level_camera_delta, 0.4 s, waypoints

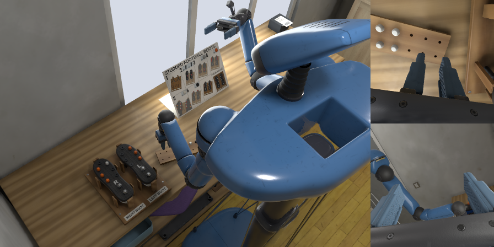R 172 943 1242, -64 -13 -76, -76 24 60, 94. L -42 1455 992, -1 100 -1, -90 -1 -43, 25. Base. Camera 2388, 3 79 61, 100 -4 0

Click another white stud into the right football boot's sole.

R500500500 L612570541500526499500
